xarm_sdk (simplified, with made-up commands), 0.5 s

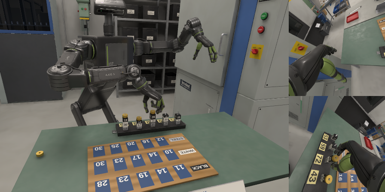R 465 -63 109, 0 -2 -100, 69 72 -1, 36, tips 15 21 124, 24 72 126, 7 72 125, -10 41 63, -21 40 57. L 501 329 336, 0 0 -100, -100 0 0, 96, tips 15 12 123, 21 -106 124, 4 -106 125, -13 -107 122, -28 -104 102. Base. Camera 994 -674 480, -65 68 -34, 71 70 3
right.set_servo_cartesian([465.4, -62.7, 109.2, -179.4, 0.6, 136.4])
right.set_gripper_position(315)
right.move_thumb(15.3, 21.3, 124.5)
right.move_index(24.0, 72.2, 125.5)
right.move_middle(6.6, 71.7, 125.0)
right.move_ring(-9.9, 40.6, 63.1)
right.move_little(-21.4, 39.6, 56.7)
left.set_servo_cartesian([501.2, 329.2, 336.3, -180.0, -0.2, -90.2])
left.set_gripper_position(850)
left.move_thumb(15.1, 12.0, 123.1)
left.move_index(21.1, -105.7, 124.2)
left.move_middle(4.0, -106.2, 125.3)
left.move_ring(-12.5, -106.9, 121.5)
left.move_little(-28.1, -104.4, 102.2)
base.move(0.0, 0.0, 0.0)

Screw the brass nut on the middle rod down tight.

right.set_servo_cartesian([466.5, -62.4, 110.3, -179.8, 0.1, 186.2])
right.set_gripper_position(249)
right.move_thumb(15.2, 26.2, 124.5)
right.move_index(24.0, 67.2, 125.5)
right.move_middle(6.6, 67.7, 125.0)
right.move_ring(-9.9, 40.5, 65.7)
right.move_little(-21.4, 38.8, 58.2)
left.set_servo_cartesian([501.3, 329.4, 335.9, -180.0, -0.2, -90.2])
